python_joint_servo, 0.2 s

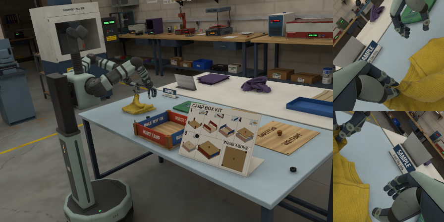R joints 116 16 43 88 23 0 -34, 596 -46 900, -4 10 -99, 91 41 0, 37, tips 13 14 104, 18 64 106, 3 64 105, -11 64 103. L joints 115 31 52 101 35 9 -38, 561 103 906, -4 -9 -99, -95 32 1, 0, tips 12 -32 105, 20 -41 105, 2 -41 105, -10 -38 102. Torso joints 706. Base. Camera -758 -1953 1613, 58 74 -34, 76 -64 -10
right.servo_j([2.017, 0.273, 0.756, 1.534, 0.403, 0.000, -0.602])
right.gripper.move(0.037)
right.move_thumb(0.013, 0.014, 0.104)
right.move_index(0.018, 0.064, 0.106)
right.move_middle(0.003, 0.064, 0.105)
right.move_ring(-0.011, 0.064, 0.103)
left.servo_j([2.009, 0.539, 0.913, 1.763, 0.609, 0.149, -0.661])
left.gripper.move(0.000)
left.move_thumb(0.012, -0.032, 0.105)
left.move_index(0.020, -0.041, 0.105)
left.move_middle(0.002, -0.041, 0.105)
left.move_ring(-0.010, -0.038, 0.102)
torso.move(0.706)
base.move(0.000, 0.000, 0.000)

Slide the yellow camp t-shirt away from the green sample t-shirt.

right.servo_j([1.991, 0.257, 0.750, 1.489, 0.382, -0.021, -0.626])
right.move_index(0.018, 0.065, 0.105)
left.servo_j([1.993, 0.529, 0.908, 1.739, 0.592, 0.143, -0.678])
left.move_thumb(0.016, -0.057, 0.094)
left.move_index(0.015, -0.026, 0.098)
left.move_middle(0.004, -0.034, 0.102)
